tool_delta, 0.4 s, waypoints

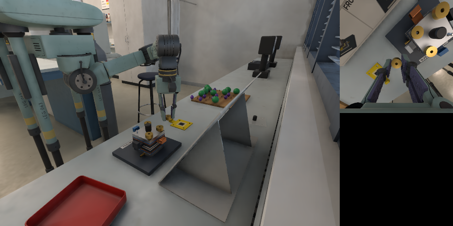R -10 273 586, -1 100 0, -98 -1 -21, 24. Base. Camera 386, 0 42 91, 100 1 0

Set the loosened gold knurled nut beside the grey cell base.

R483470575501500558492 B500500500
